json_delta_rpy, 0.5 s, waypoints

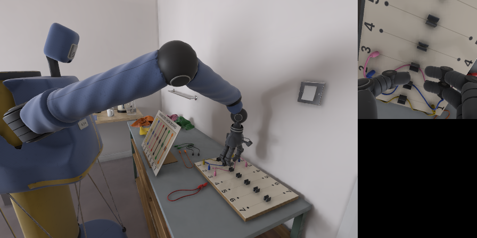R 902 -140 78, -3 5 -100, -86 -52 0, 24, tips 0 -24 159, 15 22 160, -15 23 160. Base. Camera 520 -888 566, 13 95 -29, 99 -13 -1

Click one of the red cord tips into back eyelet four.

{"arm": {"position": {"x": 8.2, "y": 0.9, "z": 0.0}, "rotation": {"roll": -2.8, "pitch": -1.7, "yaw": 1.5}, "thumb": {"thumb_x": 0.0, "thumb_y": -0.5, "thumb_z": 0.1}, "index": {"index_x": 0.0, "index_y": -0.1, "index_z": 0.2}, "middle": {"middle_x": 0.0, "middle_y": 0.3, "middle_z": 0.1}}, "base": {"forward": -0.1, "left": 0.7, "turn_left": 0.0}}
